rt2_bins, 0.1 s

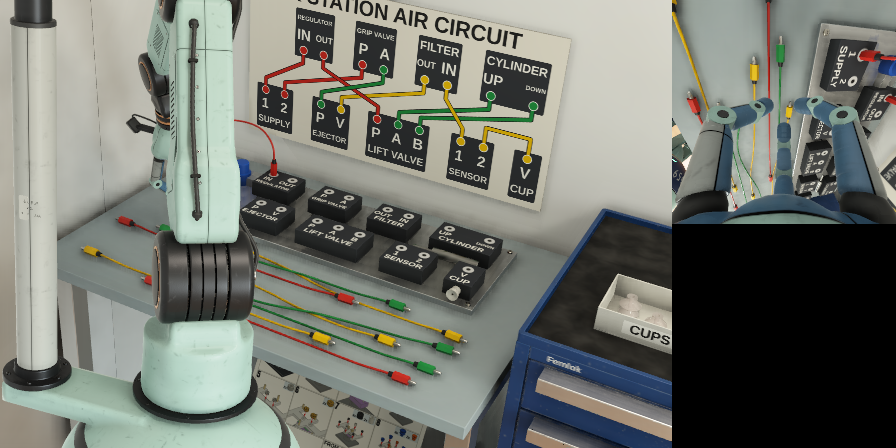R 419 238 116, 22 0 -97, 77 -61 18, 29, tips 0 -23 147, 19 11 147, -20 11 147. Base. Camera -994 -445 934, 84 24 -49, 30 -95 6

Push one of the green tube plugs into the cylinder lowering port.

0 120 121 127 142 139 113 204 128 128 128 128 128 128 128 128 128 128 128 128
